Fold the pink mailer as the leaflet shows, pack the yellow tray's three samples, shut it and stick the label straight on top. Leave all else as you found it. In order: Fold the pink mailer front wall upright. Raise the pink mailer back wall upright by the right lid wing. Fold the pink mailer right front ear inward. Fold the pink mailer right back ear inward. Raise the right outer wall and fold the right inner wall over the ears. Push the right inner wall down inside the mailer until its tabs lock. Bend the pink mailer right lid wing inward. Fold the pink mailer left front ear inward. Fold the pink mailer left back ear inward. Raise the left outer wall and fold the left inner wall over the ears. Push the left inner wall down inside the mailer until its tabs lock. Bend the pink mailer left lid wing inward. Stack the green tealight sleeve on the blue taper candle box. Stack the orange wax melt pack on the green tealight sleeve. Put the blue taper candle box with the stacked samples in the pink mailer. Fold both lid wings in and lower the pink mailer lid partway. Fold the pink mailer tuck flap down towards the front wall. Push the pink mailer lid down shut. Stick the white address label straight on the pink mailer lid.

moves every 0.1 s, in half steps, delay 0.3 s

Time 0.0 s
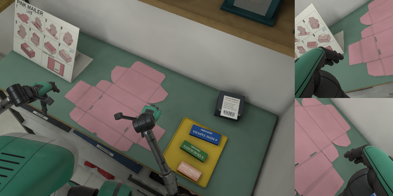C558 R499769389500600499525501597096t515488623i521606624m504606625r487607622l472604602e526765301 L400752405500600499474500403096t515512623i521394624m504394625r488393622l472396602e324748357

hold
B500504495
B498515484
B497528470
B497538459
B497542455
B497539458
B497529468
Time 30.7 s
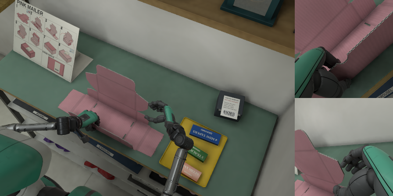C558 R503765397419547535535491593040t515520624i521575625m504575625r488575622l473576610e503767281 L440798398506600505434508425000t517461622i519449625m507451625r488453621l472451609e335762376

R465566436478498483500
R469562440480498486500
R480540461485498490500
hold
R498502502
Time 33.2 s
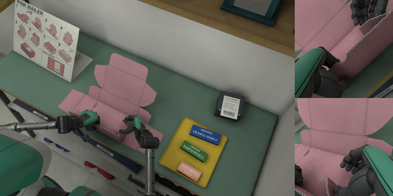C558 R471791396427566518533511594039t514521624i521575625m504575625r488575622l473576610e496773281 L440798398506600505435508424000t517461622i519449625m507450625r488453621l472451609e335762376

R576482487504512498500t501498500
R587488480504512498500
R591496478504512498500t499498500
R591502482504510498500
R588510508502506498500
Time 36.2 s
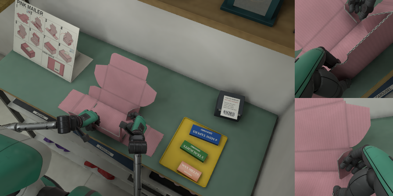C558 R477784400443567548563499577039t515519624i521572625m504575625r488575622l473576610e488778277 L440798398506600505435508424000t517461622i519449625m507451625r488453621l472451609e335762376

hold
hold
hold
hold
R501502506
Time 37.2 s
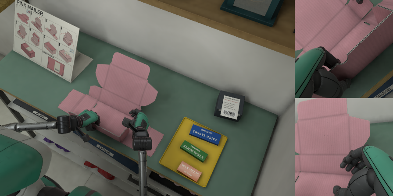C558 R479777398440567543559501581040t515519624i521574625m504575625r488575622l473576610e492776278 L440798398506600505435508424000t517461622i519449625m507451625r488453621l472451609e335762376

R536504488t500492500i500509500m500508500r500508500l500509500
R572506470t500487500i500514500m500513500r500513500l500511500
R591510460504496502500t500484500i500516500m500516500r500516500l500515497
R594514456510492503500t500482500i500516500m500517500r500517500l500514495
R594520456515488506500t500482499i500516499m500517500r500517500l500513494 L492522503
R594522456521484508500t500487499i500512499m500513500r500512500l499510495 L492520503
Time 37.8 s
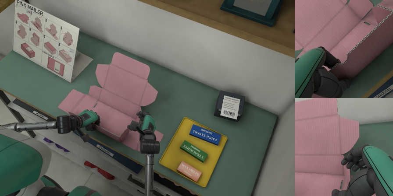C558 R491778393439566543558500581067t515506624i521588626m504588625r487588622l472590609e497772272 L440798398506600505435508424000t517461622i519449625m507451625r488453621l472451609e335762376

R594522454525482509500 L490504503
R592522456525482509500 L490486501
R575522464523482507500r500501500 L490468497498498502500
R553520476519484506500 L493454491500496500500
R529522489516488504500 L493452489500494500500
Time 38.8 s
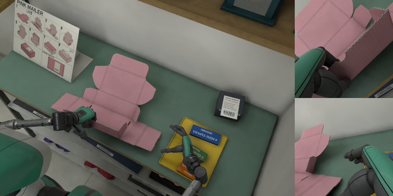C558 R523788379422544545539478590096t515488623i521604625m504606625r487607622l472605602e498772273 L437784396504600505438506422000t517461622i519448625m507451625r488454621l472451609e337760379

hold
L500498500
hold
hold
R500500498
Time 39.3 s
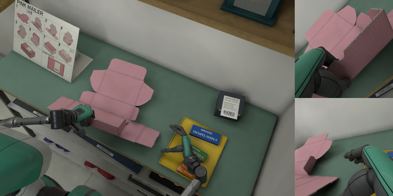C558 R523790380422543545538476589096t515488623i521604625m504606625r487607622l472605602e497772275 L436781395504600505439506421000t517461622i519448625m507451625r488454621l472451609e337759380

R500498496
hold
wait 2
R490506519500494500500
R481514540500490500500
R476516552500490500500
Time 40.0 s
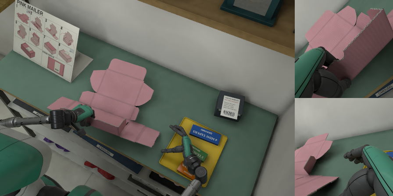C558 R523790379422543545538476589096t515488623i521604625m504606625r487607622l472605602e497772275 L436781395504600505439506421000t517461622i519448625m507451625r488454621l472451609e337759380

R470514549500492500500
R461508538
R453502527 L500502498
R454500517 L500516498500502500500
R462498512 L500532500500504500500
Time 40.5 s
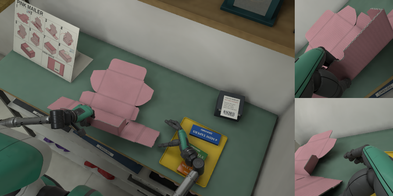C558 R517793389418543539531477592096t515488623i521604625m504606625r487607622l472605602e497772285 L436781395504600505439506421000t517461622i519448625m507451625r488454621l472451609e337759380

R479498504500504500500 L500544500500506500500t503474487m498510494r500501500
R490498497500506500500t504501501 L504548498500506500500
R497500492500508500500t506502501 L504548496500506500500
R503498488500508500500 L502546498500506500500
R503496488500506500500t503502501 L500540500500506500500
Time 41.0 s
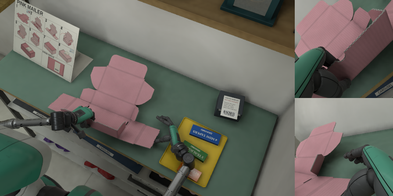C558 R509793392419543540532476592096t512487622i521604625m504606625r487607622l472605602e493775283 L436788395504600504436506423000t516461622i519448625m503451625r488454621l472451609e335761378

R505496489500506500500 L500530500
L498524500m503509495r501503499
Rt501499500 L500518500
L498522500
L500528500
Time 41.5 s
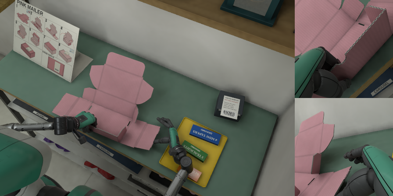C558 R509793390421543544537476590096t516489624i521604625m504606625r487607622l472605602e492776279 L436797395504600504433506426000t516461622i519448625m502452625r488455621l472451609e333762376

Rt500498499
hold
Rt500498499
hold
Rt500498500
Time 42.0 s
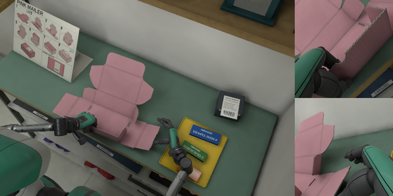C558 R509792389421543544537476590096t516489623i521604625m504606625r487607622l472605602e492776279 L437798395505600506433508426000t517461622i519449625m506452624r488456621l472451609e333762375

hold
R504502502
R504502504t501500500
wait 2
Rt501501500
hold
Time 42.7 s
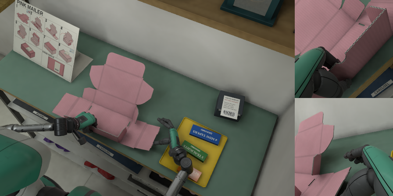C558 R510792390422543544537476590096t515487623i521604625m504606625r487607622l472605602e492776279 L437798395505600505433507426000t517462622i519449625m506452624r488456621l472451609e333762375

Rt501501500
Rt501501500
Rt501501500
Rt500502500
hold
Rt500502500
Rt501502501
hold
Rt501501500
Rt501501500
hold
Rt501500500
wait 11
R497496528493496511500 L498528498
R492490553483490522500 L498528498498500502500
R490486565481488528500
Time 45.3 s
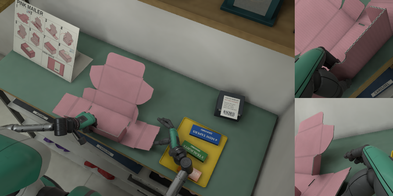C558 R510792390422543544537476590096t516492623i521604625m504606625r487607622l472605602e492776279 L437798395505600505433507426000t517462622i519449625m506452624r488456621l472451609e333762375

R489488563481488526500
R487488563481488526500
R483488558479488526500
R474490549475490525500
R465492538473490523500
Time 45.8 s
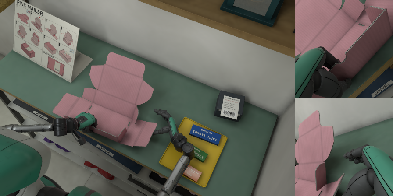C558 R507789402410531531532495595096t515490623i521604625m504606625r487607622l472605602e497771293 L437798395505600506433508426000t517462622i519449625m506452624r488456621l472451609e332762375

R460494532473490523500
R458494529475490521500
R459492525484490518500
R461492522494490513500
R464490516505492509500
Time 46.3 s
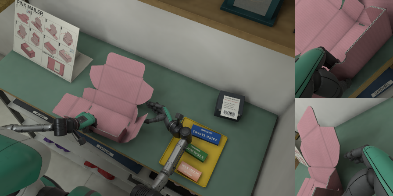C558 R497785412402514515518525595096t516490622i521604625m504606625r487607622l472605602e497764310 L437798395505600506433508426000t517462622i519449625m506452624r488456621l472451609e332762375

R465490510515494506500
R465488508520494504500i500502499
R469490507518494502500
R479494506512496501500i500503499
Rt498499500
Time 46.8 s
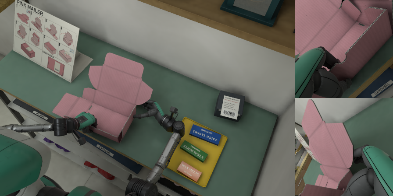C558 R488782415401505509510522597096t517492623i521604625m504606625r487607622l472605602e494763314 L437798395505600506433508426000t517462622i519449625m506452624r488456620l472451609e332762375

Ri500505498
Ri500501500
hold
Rt498499500
Rt498500500
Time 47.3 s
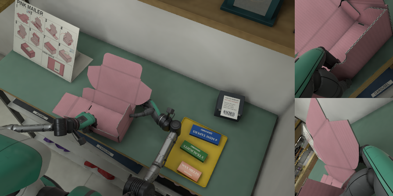C558 R484780415400504506507515599096t517493623i521606624m504606625r487607622l472605602e492765316 L437798395505600506433508426000t517462622i519449625m506452624r488457620l472451609e332762375

Rt498499499
Rt498499499
hold
Rt498500500i501500500
hold
hold
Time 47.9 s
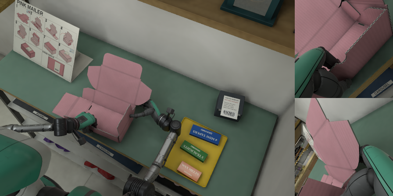C558 R484780415400504507507515599096t516494623i522606624m504606625r487607622l472605602e492765315 L437798395505600506433508426000t517462622i519449625m506452624r488457620l472451609e332762375

hold
hold
hold
Ri499500500
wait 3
Ri500499500
hold
Rt499505502i500496501m500498500r500498500l500498501
R500500500t499512502m500492500r500492500l501494503
R500498498t499515501m500488500r500489500l501492504
R500498498t500510500m500488500r500490499
R500498498t501508499m500488500r500489500l500495502
R500498498t501509499m500488500r500488500l500494503
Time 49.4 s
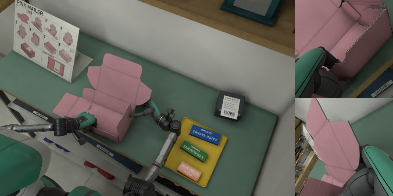C558 R484780415400504506507515599086t515500625i521602625m504601625r487601622l472600604e492765315 L437798395505600506433508426000t517462622i519449625m506452624r488457620l472451609e332762375

R500496498t501511500m500501500r500488500l500490503
R500496498t501512500r500488500l500487502
R500496498t502506500i500495501m500498499r500505500l500501500
R500498498t503513499i500490502m500492499r500507500l500506499
R500498498t503521497i500486502m500489499l500505499
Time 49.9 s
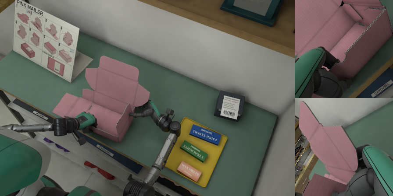C558 R484779413400504507507515599071t513510624i521602625m504590626r487583622l472588609e492766312 L437798395505600506433508426000t517462622i519449625m506452624r488457620l472451609e332762375

R498496498t503520497i500489501r500498500l500499500
R498498496t502517496i500490499m501491499r500497500l500496500
R498498498t501513497i500491499m501491500l500494500
R500498498t501510498i500492499m500491500r500497500l500493500
R500498498t501510498i500492499m500490499l500493500
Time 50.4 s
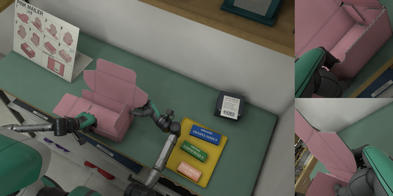C558 R483777412400504506507515599041t515528622i521587627m504583625r487587622l472589609e492768310 L437798395505600506433508426000t517462622i519449625m506452624r488457620l472451609e332762375

R500498496t501509498i500493498m500489498r500497500l500492500
R500498496t500501501i500498499m500491499l500493500
R500496498t499493503i500503500m500494500l500494500e507500489
R498498498t499491503l500496500
R498498496t499493502m500495499l500497500
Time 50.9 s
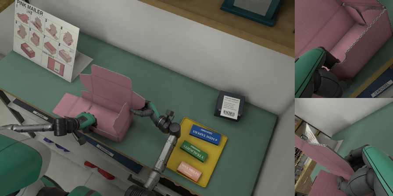C558 R483776410400504507507515599019t517540620i521574625m504573625r487582622l472577609e492769308 L437798395505600506433508426000t517462622i519449625m506452624r488457620l472451609e332762375

R498500496
R498500498
R490502503t499498501m500496499
R481502508t499497501i500501500
R475510511
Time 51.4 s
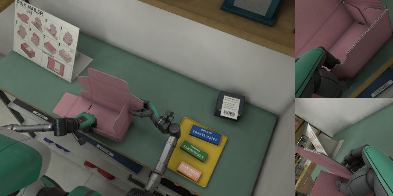C558 R482775409400504507507515599027t516533623i521578625m504571626r487582622l472571609e493769306 L437798395506600506433508426000t517462622i519449625m506452624r488457620l472451609e332762375

R470518513m500499500
R473526511t500498500i500501500
R479532508500498500500
R487532505504500498500
R494530501506502499500t497498501
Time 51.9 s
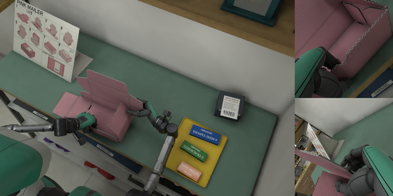C558 R479776410400504507508515599028t516531624i521579625m504569625r487582622l472571609e491770307 L437798395505600506433508426000t517462622i519449625m506453624r489457620l472451609e332762375

R500530500506504499500
R502528500506504499500
R502522500504502498500
R502514502502500498500
hold
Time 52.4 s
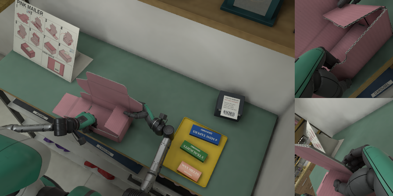C558 R477782411400505509509510599029t519530624i521580625m504569625r487582622l472571609e489772307 L437798395506600506433508426000t517462622i519449625m506452624r488457620l472451609e332762375

hold
hold
R504508502 L498524498t502478491i500514494m499507497
R506510503 L498520498t500491497i500505498m499502499r500500499
R508510503 L498518500t500501500i501500500m501500500r500499500
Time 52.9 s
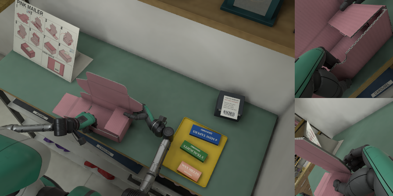C558 R477783411401505509510508599029t519530624i521580625m504569625r487582622l472571609e488772307 L437798395506600506433508426000t517462622i519449625m506452624r488457620l472451609e332762375

R506510503 L498514500i502499500m501499500r500499500l500498500
L498508500t500502500i501498500m501498500r500498500l500497500
L498496498t500502500i500498500m500498500r500497500l500497500e499494506
L500470498t500505500i500494500m501494500r500493501l500495500e503488512
L500440498t499511501i500485500m500483500r500484502l500484500e508484517
